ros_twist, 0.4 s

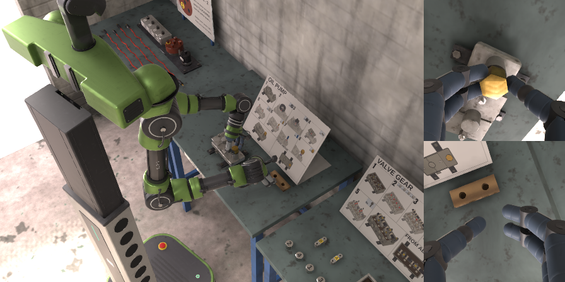R 447 -353 987, 44 -16 -88, -48 -87 -8, 18, tips 0 -18 145, 12 17 147, -12 17 146. L 502 -121 945, 3 -2 -100, -100 -8 -2, 19, tips 0 20 145, 12 -15 146, -12 -17 146. Base. Camera -474 -1051 2517, 45 49 -75, 68 -73 -8

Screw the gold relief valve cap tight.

right_twist: {linear: {x: -0.001, y: 0.000, z: 0.000}, angular: {x: 0.00, y: 0.00, z: 0.00}}
right_gripper: {position: 0.018}
right_thumb: {thumb_x: 0.000, thumb_y: 0.000, thumb_z: 0.000}
right_index: {index_x: 0.000, index_y: 0.000, index_z: 0.000}
right_middle: {middle_x: 0.000, middle_y: 0.000, middle_z: 0.000}
left_twist: {linear: {x: 0.000, y: 0.000, z: 0.000}, angular: {x: 0.04, y: -0.07, z: -2.04}}
left_gripper: {position: 0.005}
left_thumb: {thumb_x: 0.000, thumb_y: 0.000, thumb_z: 0.000}
left_index: {index_x: 0.000, index_y: 0.000, index_z: 0.000}
left_middle: {middle_x: 0.000, middle_y: 0.000, middle_z: 0.000}
cmd_vel: {linear: {x: 0.000, y: 0.000}, angular: {z: 0.000}}
